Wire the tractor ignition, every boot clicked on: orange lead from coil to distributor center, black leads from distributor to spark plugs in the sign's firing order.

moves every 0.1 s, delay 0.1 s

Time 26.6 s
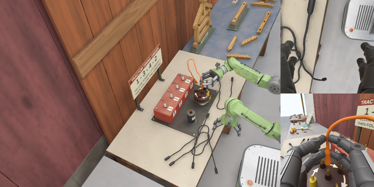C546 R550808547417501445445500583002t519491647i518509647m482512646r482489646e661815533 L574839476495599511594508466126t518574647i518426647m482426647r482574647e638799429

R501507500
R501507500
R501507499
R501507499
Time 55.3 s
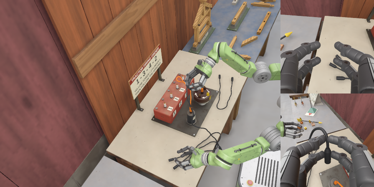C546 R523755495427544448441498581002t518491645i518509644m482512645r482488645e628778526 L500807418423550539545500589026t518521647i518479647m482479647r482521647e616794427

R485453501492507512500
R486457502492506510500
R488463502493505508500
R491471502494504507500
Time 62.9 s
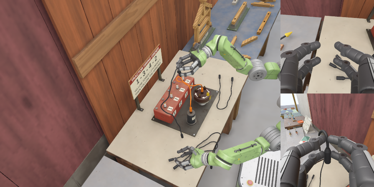C546 R512727496414517453452500588002t518491645i518509644m482512645r482488645e620771525 L500807418423550539545500589026t518521647i518479647m482479647r482521647e616794427

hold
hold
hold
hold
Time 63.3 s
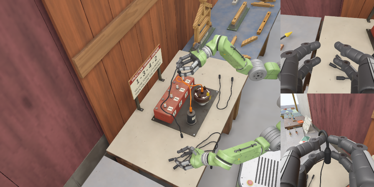C546 R512727496414517453452500588002t518491645i518509644m482512645r482488645e620771525 L500807418423550539545500589026t518521647i518479647m482479647r482521647e616794427

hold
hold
R498510504500500501500
R493522507
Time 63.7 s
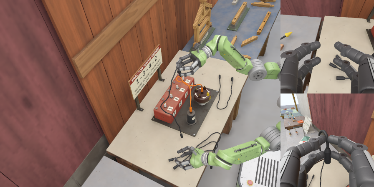C546 R512727496413517453452500588002t518491645i518509644m482512645r482488645e620771525 L500807418423550539545500589026t518521647i518479647m482479647r482521647e616794427

R490532511499499502500
R488538515498499503500
R487541520498499503500
R486541524498499503500
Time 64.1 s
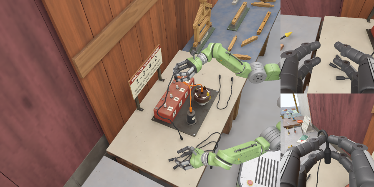C546 R507742501414514452451500587002t518491645i518509644m482512645r482488645e622779527 L500807418423550539545500589026t518521647i518479647m482479647r482521647e616794427

R487540528498499503500
R488537532498499503500
R488531538498498503500
R489525543498498503500
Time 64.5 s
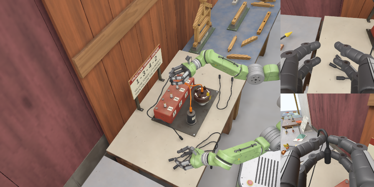C546 R501760514414509450449500586002t518491645i518509644m482512645r482488645e623787533 L500807418423550539545500589026t518521647i518479647m482479647r482521647e616794427

R491517547498498503500
R493513549498498502500
R496511550499498502500
R499513549
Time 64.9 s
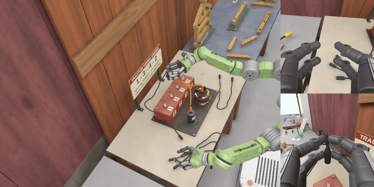C546 R497767535416505446446500584002t519491645i518509644m482512645r482488645e620788542 L500807418423550539545500589026t518521647i518479647m482479647r482521647e616794427

R505517546500501501500
R510522543500503500500
R518527536501503499500
R525531529502504499500
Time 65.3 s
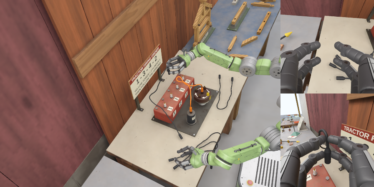C546 R500776555415504448448500585002t519491645i518509644m482512645r482488645e620788551 L500807418423550539545500589026t518521647i518479647m482479647r482521647e616794427

R525536521503504499500
R521539515502503499500
R512539508501502499500
R504537502
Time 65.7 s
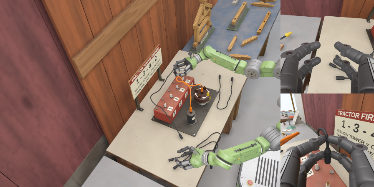C546 R510793564412507452452498588002t519491645i518509644m482512645r482488645e629796552 L500807418423550539545500589026t518521647i518479647m482479647r482521647e616794427

R501531500
R501523500
R501512500
hold
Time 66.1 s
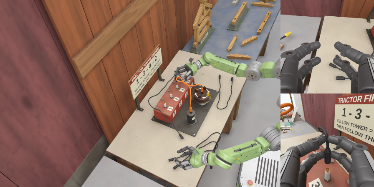C546 R510806564412508453452498588002t519491645i518509644m482512645r482488645e630799551 L500807418423550539545500589026t518521647i518479647m482479647r482521647e616794427

hold
hold
hold
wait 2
R501498499
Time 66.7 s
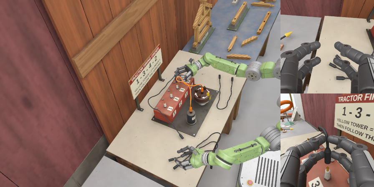C546 R510806564412508453452498588002t519491645i518509644m482512645r482488645e630799551 L500807418423550539545500589026t518521647i518479647m482479647r482521647e616794427

hold
hold
hold
R501502500500500501500
R501506500
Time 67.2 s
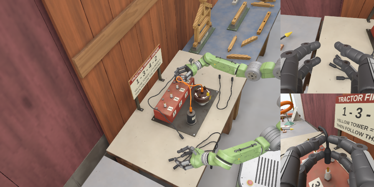C546 R510805564412508453452498588002t519491645i518509644m482512645r482488645e630799551 L500807418423550539545500589026t518521647i518479647m482479647r482521647e616794427

R502507500
R502507500499500501500
R501507500
R501507501
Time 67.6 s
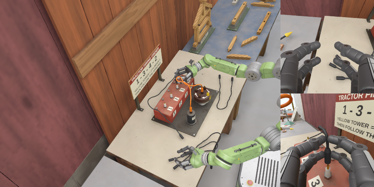C546 R510809563412506453452498588002t519491645i518509644m482512645r482488645e630800551 L500807418423550539545500589026t518521647i518479647m482479647r482521647e616794427

R501507500
R501507500
R501508500
R502512500
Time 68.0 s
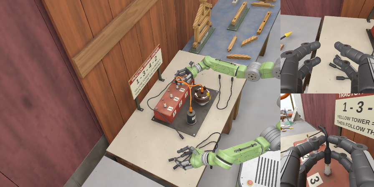C546 R510812564412506453452498588002t519491645i518509644m482512645r482488645e630801551 L500807418423550539545500589026t518521647i518479647m482479647r482521647e616794427

R502514500
R501516500
R501520499
R501524499
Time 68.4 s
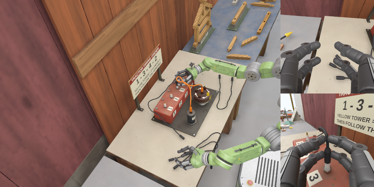C546 R510814564412505453453497588002t519491645i518509644m482512645r482488645e629801552 L500806418423550539545500589026t518521647i518479647m482479647r482521647e616794427

R500525499
R500523499
R501513499
R500504499
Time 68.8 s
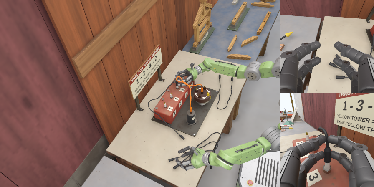C546 R510815564412503453453496588002t519491645i518509644m482512645r482488645e628801552 L501806418422550539545500589026t518521647i518479647m482479647r482521647e615794427

R500499499 L498500502
R501496499
R501496499
R501496499
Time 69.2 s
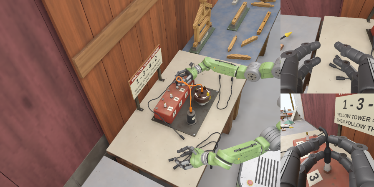C546 R510814564412506453452498588002t519491645i518509644m482512645r482488645e630801552 L499807419423550539545500589026t518521647i518479647m482479647r482521647e615794427

hold
hold
R501499499t500521488i500470481m500466479r500534479 L501504510499501499500
R501500499t500509495i500485492m500481491r500519491 L500510521498501498500
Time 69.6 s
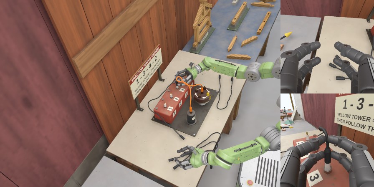C546 R510814564412506453452498588002t519491645i518509644m482512645r482488645e630801551 L500807419423550539545500589026t518521647i518479647m482479647r482521647e616794427

R501501500t500495500i500503500m500500499r500500499 L498515529496503494500
Rt500490502i500511502m500507501r500492501 L496518535494505491500
R501501500t500489502i500513503m500507501r500492501 L495520538493507489500
Rt500493502m500507502r500492502 L496520540492507487500
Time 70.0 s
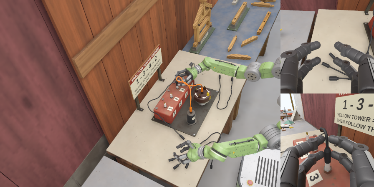C546 R510814564412506453452498588009t519487645i518511644m482515645r482486646e629801552 L499813431429559539549502587026t518521647i518479647m482479647r482521647e615794429

R503498500i500504501m500503501r500497501 L498519541491508487500
R505496502t500501500i500501500 L500518543491508487500
R509495504t500501500i500499500m500499500r500501500 L503518544491508487500
R513494507t500499500i500501500m500501500r500500499 L505517545491508487500
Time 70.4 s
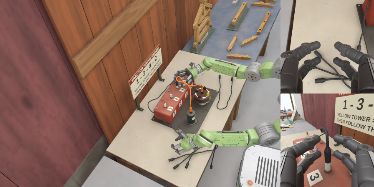C546 R511814564412506453453498588025t519480647i518520647m482520647r482479647e630801551 L498823449447576536559503581026t518521647i518479647m482479647r482521647e607791432

R521495511 L507516545491508488500
R528496515i500501500m500501500r500499500 L509515544491508488500
R536497521 L511514539492507489500
R540496523501499500500 L510513533494506491500
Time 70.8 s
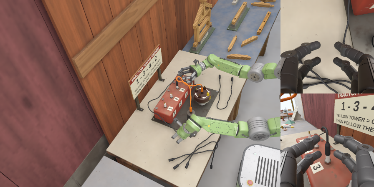C546 R519812569412506453453498588026t519479647i518521647m482521647r482480646e636803551 L502831469466590529569502572026t518521647i518479647m482479647r482521647e599787439

R536499519505498498500 L508513524495505493500
R527501513509497495500 L505513516497504495500
R519503508513496493500 L502508508499502497500
R515505506516495492500
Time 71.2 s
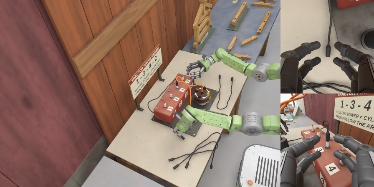C546 R535812577413513452451494587026t519479647i518521647m482521647r482479647e644805552 L506837480478595523575501567026t518521647i518479647m482479647r482521647e594785444

R516506505516495492500
R518506505516496491500
R520507505517496491500
R521509505517495491500
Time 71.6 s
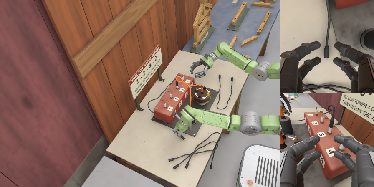C546 R542815579420536452444481580026t519479647i518521647m482521647r482479647e645803553 L506838480480595523575500566026t518521647i518479647m482479647r482521647e593785445

R523510505516495491500
R525510505516495491500
R527511505516494491500
R530512505515494491500
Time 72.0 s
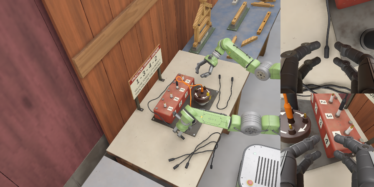C546 R552820581429557459435471570026t519479647i518521647m482521647r482479647e647802551 L506838480480595523575500566026t518521647i518479647m482479647r482521647e593785445

R533512504515494490500
R536512504515494490500
R539513504515494490500
R542513504515494490500
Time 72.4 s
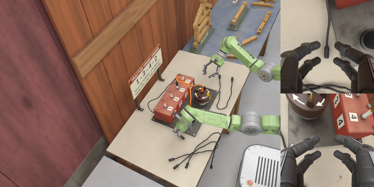C546 R567827584443576468425467557026t519479647i518521647m482521647r482479647e651802548 L506838480480595523575500566026t518521647i518479647m482479647r482521647e593785445

R544513503515494489500
R545512503514494488500
R545512503513494487500
R544512502513494487500
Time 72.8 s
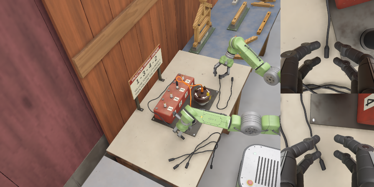C546 R587833585459589483415469542026t519479647i518521647m482521647r482479647e658804540 L506838480480595523575500566026t518521647i518479647m482479647r482521647e593785445

R541510501512495486500
R536510500511495485500
R527510500509496487500
R518510500507496489500
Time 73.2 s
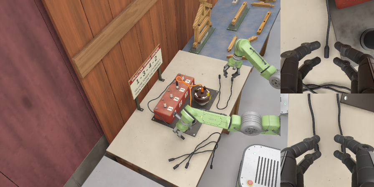C546 R605838586479598497407481531026t519479647i518521647m482521647r482479647e664805533 L506838480480595523575500566026t518521647i518479647m482479647r482521647e593785445

R509506500504498493500
R503502499
hold
hold
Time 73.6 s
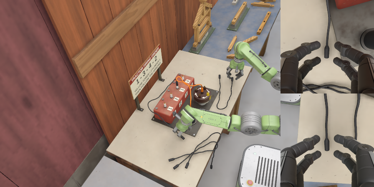C546 R610841586490599503404490527026t519479647i518521647m482521647r482479647e665806531 L506838480480595523575500566026t518521647i518479647m482479647r482521647e593785445

hold
hold
R500501499 L500500499
hold
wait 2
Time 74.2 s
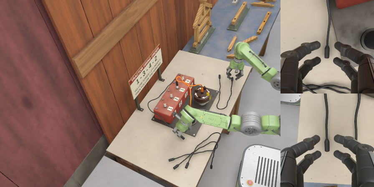C546 R610841586490599503404490527026t519479647i518521647m482521647r482479647e665806531 L506838480480595523575500566026t518521647i518479647m482479647r482521647e593785445

L498506502497499497500i500501500m500501500r500499500
L496514505494498494500
L494517507493498493500
L494517506494498494500
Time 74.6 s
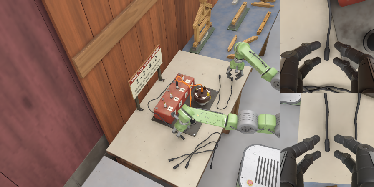C546 R610841586490599503404490527026t519479647i518521647m482521647r482479647e665806531 L505843482485597517574499568025t518521647i518480647m482480647r482520647e589784447

L496518504497499497500
L499518502499499499500
L500513501
L500507500
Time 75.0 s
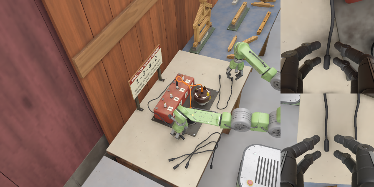C546 R610841586490599503404490527026t519479647i518521647m482521647r482479647e665806531 L503851483490599512572499569025t518521647i518480647m482480647r482520647e583783451

L501503500
L500500500
hold
Lt500497500i500503500m500503500r500497500
Lt500495500i500505500m500505500r500495500
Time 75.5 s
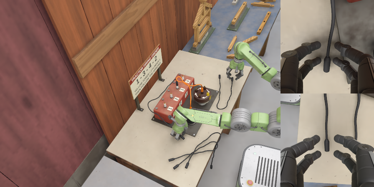C546 R610841586490599503404490527026t519479647i518521647m482521647r482479647e665806531 L503852484489599512572499569025t518521647i518480647m482480647r482520647e582783451

Lt500495500i500505500m500505500r500495500
Lt500495500i500505500m500505500r500495500
Lt500495500i500505500m500505500r500495500
Lt500495500i500505500m500505500r500495500
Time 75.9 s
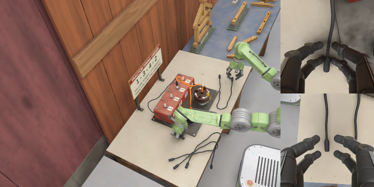C546 R610841586490599503404490527026t519479647i518521647m482521647r482479647e665806531 L503852484489599512572499569013t518515647i518485647m482485647r482515647e582784451

Lt500495500i500505500m500501500r500499500
Lt500495500i500505500
Lt500495500i500505500m500500499r500500499
Lt500494499i500506499
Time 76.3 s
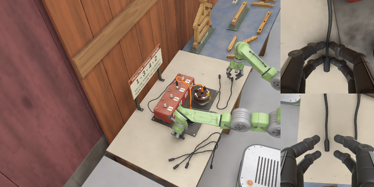C546 R610841586490599503404490527026t519479647i518521647m482521647r482479647e665806531 L503852484489599512572499569004t518510647i518490647m482486647r482514647e582783451

Lt500493499i500507499
Lt500496498i500505498m500502499r500497499
Lt500491496i500511495m500509497r500491497
Lt500487493i500518491m500515494r500484494
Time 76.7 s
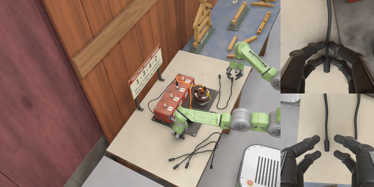C546 R610841586490599503404490527026t519479647i518521647m482521647r482479647e665806531 L503852484489599512572499569004t519509648i518490648m482486646r482514647e582784451

Lt500484493i500521490m500518493r500482493
hold
Lt500485493r500483493
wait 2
L505489499504502502500t500478488i500531483m500526486r500473486
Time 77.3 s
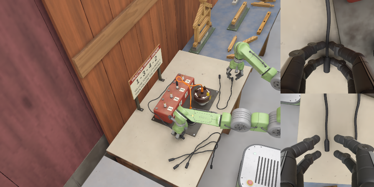C546 R610841586490599503404490527026t519479647i518521647m482521647r482479647e665806531 L503852484489599513572499569003t519509648i518490648m482487646r482512646e582784451

L509480498508504503500t500470481i500542471m500538476r500462475
L513480496512505504500t500469480i500542470m500538475r500461474
L515485496515506505500m500538475
L515488497516507506500i500543470
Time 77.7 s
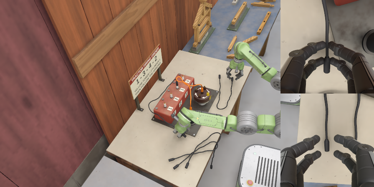C546 R610841586490599503404490527026t519479647i518521647m482521647r482479647e665806531 L507845483485595527576493564002t519508647i518490647m482488646r482512646e589785446

L513490498516507506500
L513492499517507506500
L515492500517507506500
L516491500517507507500
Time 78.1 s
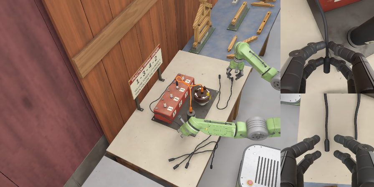C546 R610841586490599503404490527026t519479647i518521647m482521647r482479647e665806531 L512841483482584552584486553002t519508647i518490647m482488646r482512646e599789440

L517492501517508507500
L517491502516508507500
L518490503516507508500
L519489505516507508500
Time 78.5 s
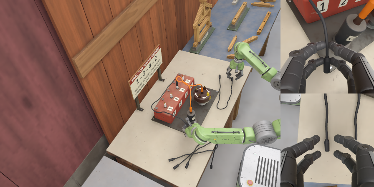C546 R610841586490599503404490527026t519479647i518521647m482521647r482479647e665806531 L520836484481566573590483539002t519508647i518490647m482488646r482512646e608793435

L520489507516508508500
L521487509516508508500
L522485511515508509500
L522483515515508510500
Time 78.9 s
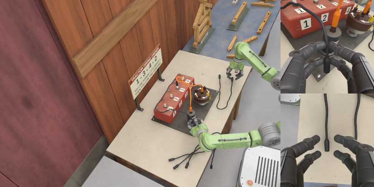C546 R610841586490599503404490527026t519479647i518521647m482521647r482479647e665806531 L528830488483544588596487525002t519508647i518490647m482488646r482512646e615796434

L522480520515508509500
L523477527515508509500
L522474533515508509500
L518474539515506507500
